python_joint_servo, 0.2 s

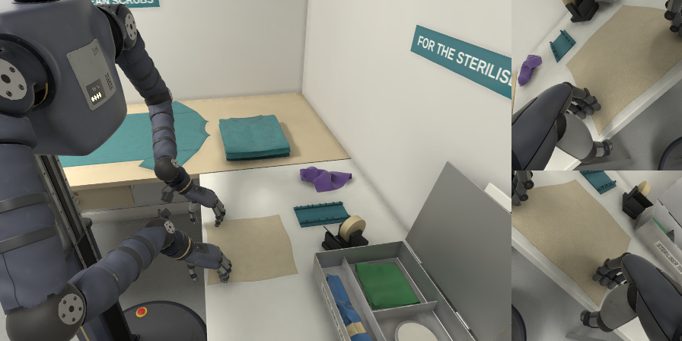R joints 24 36 -90 105 -11 -57 76, 320 -67 866, -2 -1 -100, 93 38 -3, 51, tips 15 14 125, 21 79 126, 4 80 125, -12 80 122, -27 82 109. L joints 2 40 -73 111 -24 -69 89, 276 137 866, -2 0 -100, -100 -7 2, 51, tips 15 -14 124, 21 -80 126, 4 -80 125, -13 -80 122, -28 -81 110. Torso joints 937. Base. Camera 496 -663 1611, -6 83 -56, 100 6 -1
right.servo_j([0.411, 0.623, -1.568, 1.832, -0.201, -0.995, 1.319])
right.gripper.move(0.051)
right.move_thumb(0.015, 0.014, 0.125)
right.move_index(0.021, 0.079, 0.126)
right.move_middle(0.004, 0.080, 0.125)
right.move_ring(-0.012, 0.080, 0.122)
right.move_little(-0.027, 0.082, 0.109)
left.servo_j([0.034, 0.695, -1.270, 1.934, -0.419, -1.198, 1.556])
left.gripper.move(0.051)
left.move_thumb(0.015, -0.014, 0.124)
left.move_index(0.021, -0.080, 0.126)
left.move_middle(0.004, -0.080, 0.125)
left.move_ring(-0.013, -0.080, 0.122)
left.move_little(-0.028, -0.081, 0.110)
torso.move(0.937)
base.move(0.000, 0.000, 0.000)

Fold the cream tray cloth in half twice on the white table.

right.servo_j([0.400, 0.638, -1.590, 1.854, -0.226, -1.008, 1.344])
right.gripper.move(0.050)
right.move_middle(0.004, 0.080, 0.126)
right.move_little(-0.027, 0.081, 0.109)
left.servo_j([0.006, 0.688, -1.281, 1.942, -0.448, -1.214, 1.567])
left.move_index(0.021, -0.079, 0.126)
left.move_middle(0.004, -0.080, 0.126)
left.move_little(-0.028, -0.081, 0.109)
